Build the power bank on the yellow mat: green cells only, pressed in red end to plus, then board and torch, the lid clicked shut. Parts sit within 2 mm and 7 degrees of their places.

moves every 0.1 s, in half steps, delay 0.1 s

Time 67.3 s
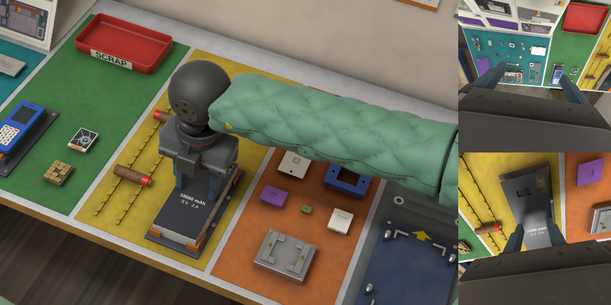C550 R500725419500600500592501460046e605650350 L404662504500600500586500449110e317641419

R502504498
R502510496
R500512496
R500512498
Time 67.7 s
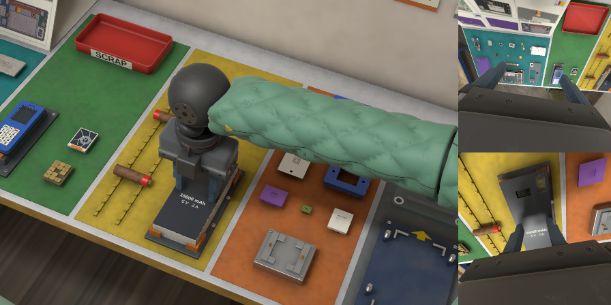C550 R501726419500600500592500460046e605651350 L404662504500600500586500449110e317641419

R500514498
R500518498
R500522498
R500524498
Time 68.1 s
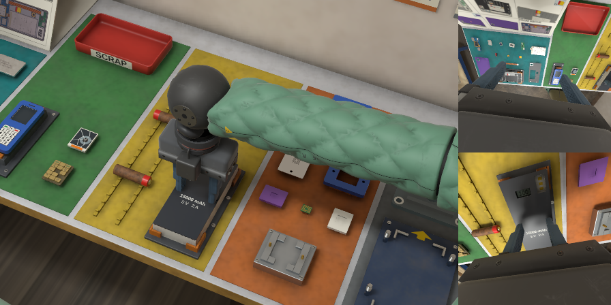C550 R501727419500600501592500460046e605651350 L404662504500600500586500449110e317641419

Re496512510
hold
hold
R500500498
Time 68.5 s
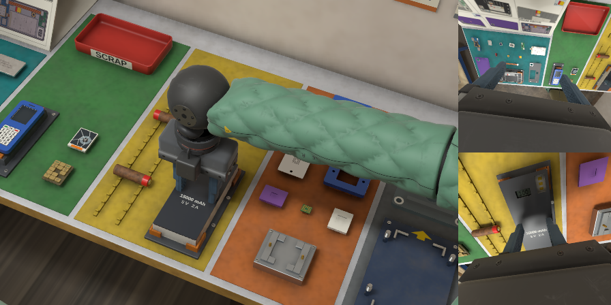C550 R501727419500600500592500460046e605650350 L404662504500600500586500449110e317641419

R500474498
R498442496
R496418490502500500540
R493412480500500500540e493460488
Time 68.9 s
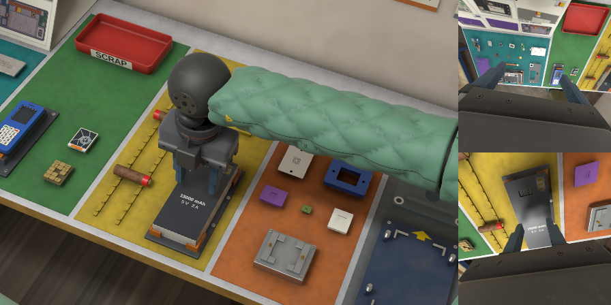C550 R500719419500600500592500460046e605648349 L404662505500600500586500449110e317641419

R491414476500500500540e491458488
R491416474500500500540e493464488
R491422474500500500534e492470490
R493444480e492480496 L502498498
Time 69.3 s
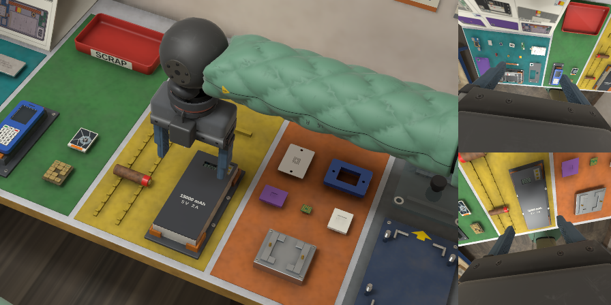C550 R498701414500600500592500460096e604638345 L404662504500600500586500449110e317641419

R495466486e494492502
R498482492e496498504
hold
hold
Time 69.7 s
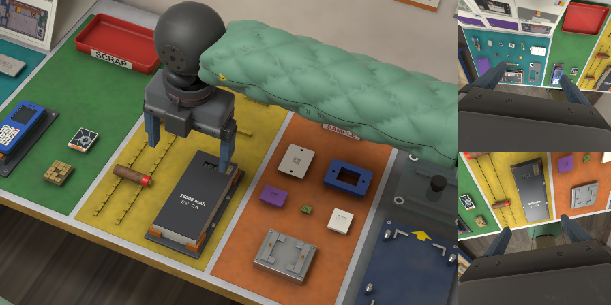C550 R497695412500600500592500460100e603634342 L404662504500600500586500449110e317641419

hold
hold
hold
hold
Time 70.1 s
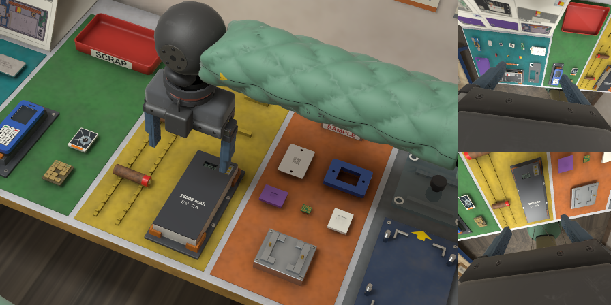C550 R498695412500600500592500460100e603634342 L404662504500600500586500449110e317641419

hold
hold
hold
hold
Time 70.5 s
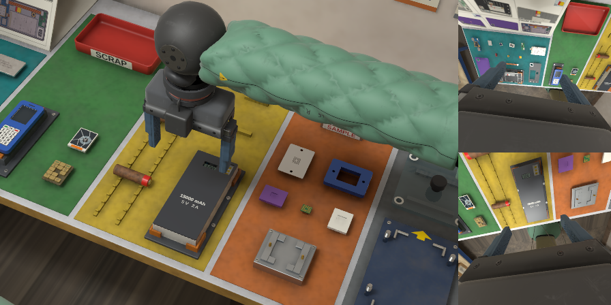C550 R498695412500600500592500460100e603634342 L404662504500600500586500449110e317641419

done
